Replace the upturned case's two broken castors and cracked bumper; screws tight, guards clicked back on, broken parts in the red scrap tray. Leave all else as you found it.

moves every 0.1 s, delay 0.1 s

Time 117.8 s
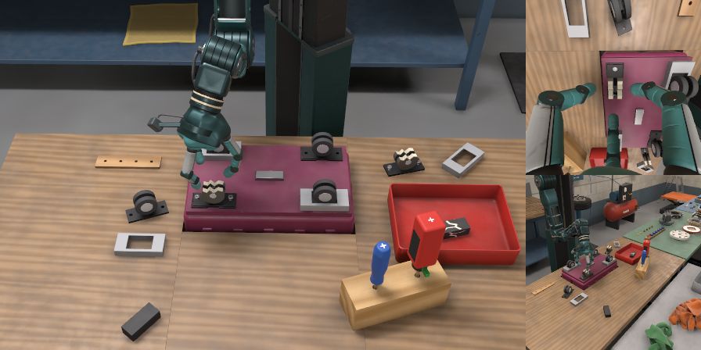C546 R470738484500600500553500585060t500462653i533519652m467519653e481714556

hold
hold
R503505502 B500500500
R505510503500499500500
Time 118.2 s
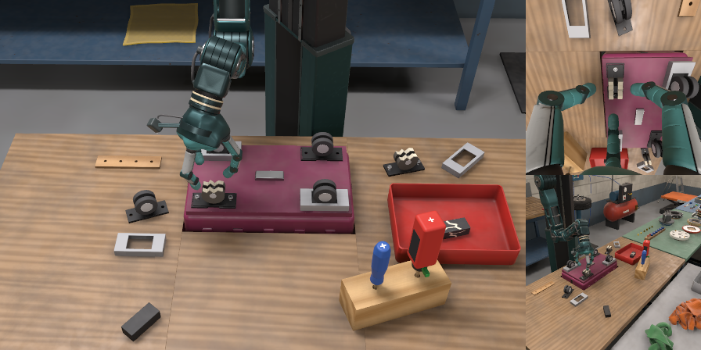C546 R470738484500600500553500585060t500462653i533519652m467519653e481714556

R505512503
R504510503
hold
hold
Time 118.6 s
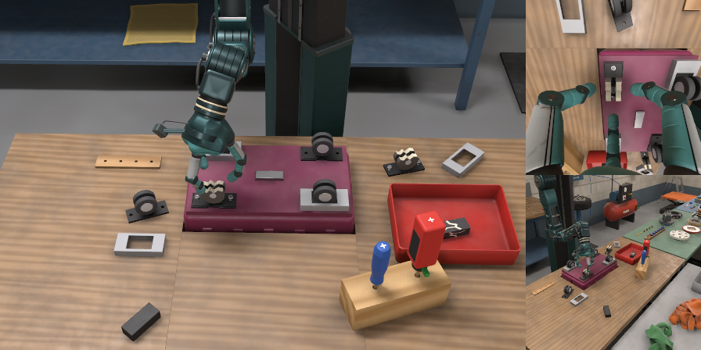C546 R472742486500600500552500585060t500462653i533519652m467519653e482715559

R500500500
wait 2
R502511500t500506500i496498501m505497500
R504521500
R503525500t500506500i496498500
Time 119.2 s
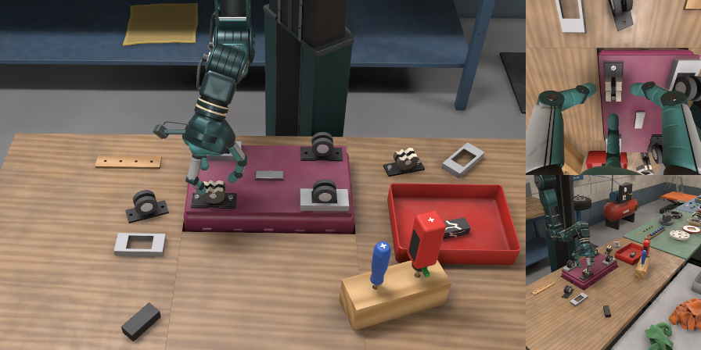C546 R472744485500600500552500585058t500463653i532519652m468519653e482715560

R501521500t500506500i495497500m505497500
R500512500t500506500i495497500
R500504500t500506500i495497500m505497500
Rt500506500i495497500m505497500
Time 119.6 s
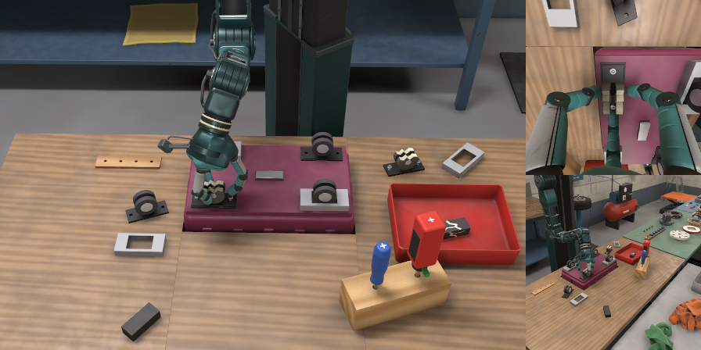C546 R473752486500600500552500585043t500471653i527515653m474515653e482715563

Rt500506500i495497500m505497500
Rt500501500i495497500m505497500
Rt500502499i498499499m501499499
Rt500514494i484491492m515491492
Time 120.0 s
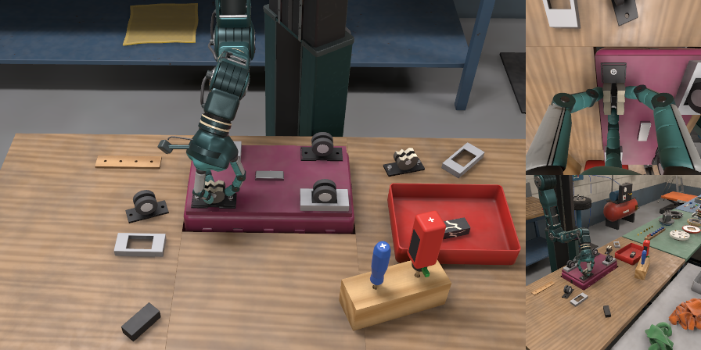C546 R473752485500600500552500585034t500476653i523513653m478513653e482715563

Rt500526487i471483481m528483482
Rt500533481i463478472m536479473
Rm534480475
hold
